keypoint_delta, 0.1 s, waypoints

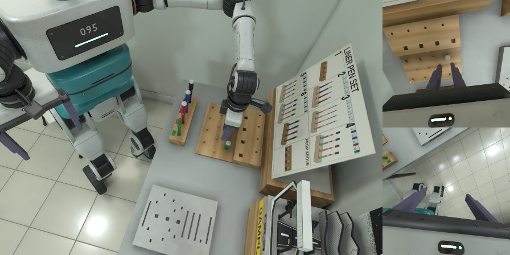R -318 555 319, 0 100 0, -75 0 -66, 128. L 178 723 465, -1 100 1, -24 0 -97, 29. Base. Camera 817, 6 83 56, 100 -7 0

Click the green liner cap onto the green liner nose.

R499500500499499500499499500 L512512492501500499501500499 B500500500
